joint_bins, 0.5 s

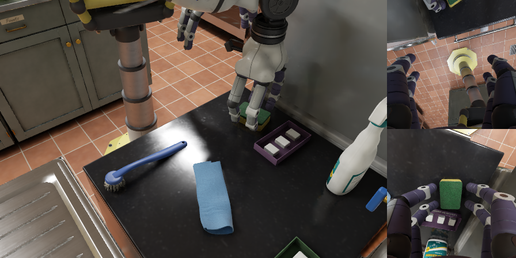R joints 113 -14 -115 66 -56 74 128, 658 225 889, 0 0 -100, -53 85 0, 84, tips 29 -54 235, 29 55 235, -29 55 235, -29 -55 235. L joints -25 147 48 133 133 -63 159, 412 219 1027, 0 0 -100, 0 -100 0, 202, tips 29 117 235, 29 -117 234, -29 -117 234, -29 117 234. Torso joints 548. Camera 1205 -209 1467, -66 28 -70, 39 92 0

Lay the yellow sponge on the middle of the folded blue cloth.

126 128 127 129 127 126 129 106 128 128 128 128 128 128 128 128 128 128 128 128 128 128 128 128 128 128 128 255 128 128 128 128 128 128 128 128 128 128 128 128 128
